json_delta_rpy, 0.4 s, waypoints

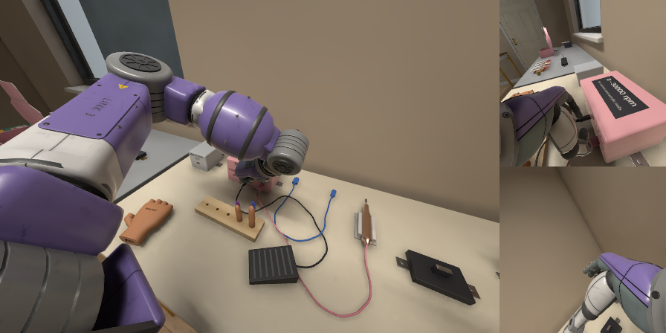R 433 -162 410, 53 73 -43, 81 -59 0, 96, tips 15 -12 123, 21 106 124, 4 106 125, -13 107 122. L 488 323 61, 36 13 -92, 32 -95 0, 10, tips 17 -29 106, 18 -65 108, 6 -43 74, -10 -40 66. Base. Head 43 36. Camera 182 60 404, 59 55 -58, 68 -73 0

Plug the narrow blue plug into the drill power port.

{"right": {"position": {"x": 0.2, "y": -0.3, "z": 0.1}}, "left": {"position": {"x": 60.7, "y": -131.7, "z": 10.1}, "rotation": {"roll": 6.1, "pitch": -17.2, "yaw": -4.4}, "thumb": {"thumb_x": -0.3, "thumb_y": 0.3, "thumb_z": 0.0}, "index": {"index_x": -0.4, "index_y": 0.4, "index_z": -0.5}, "middle": {"middle_x": -0.2, "middle_y": 0.0, "middle_z": 0.4}, "ring": {"ring_x": 0.0, "ring_y": 0.4, "ring_z": -0.7}}, "base": {"forward": 0.1, "left": 0.1, "turn_left": 0.0}}
